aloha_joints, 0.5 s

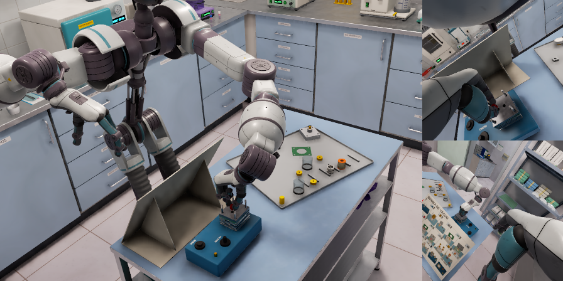R joints 106 106 -65 125 104 -71 1, 447 -498 465, -1 1 -100, 94 35 0, 119, tips 21 -14 152, 30 130 154, 6 130 155. L joints 97 -4 -91 54 114 -101 -116, 650 -200 150, -2 0 -100, 100 7 -2, 0, tips 21 -45 153, 24 -72 155, 9 -55 81. Torso joints 511. Base. Camera 1390 -997 1075, -60 60 -53, 74 67 -8
[1.696, -0.075, -1.580, 0.934, 1.995, -1.768, -2.021, 0.00, 0.021, -0.045, 0.153, 0.024, -0.072, 0.155, 0.009, -0.055, 0.081, 1.856, 1.848, -1.129, 2.179, 1.817, -1.248, 0.019, 1.00, 0.021, -0.014, 0.152, 0.030, 0.130, 0.154, 0.006, 0.130, 0.155, 0.511, 0.000, 0.000, 0.000]

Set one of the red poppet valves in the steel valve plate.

[1.693, -0.073, -1.580, 0.936, 1.992, -1.764, -2.021, 0.00, 0.022, -0.051, 0.151, 0.025, -0.065, 0.153, 0.009, -0.055, 0.081, 1.856, 1.849, -1.130, 2.180, 1.817, -1.247, 0.020, 1.00, 0.021, -0.014, 0.152, 0.030, 0.130, 0.154, 0.006, 0.130, 0.155, 0.511, 0.000, 0.000, 0.000]
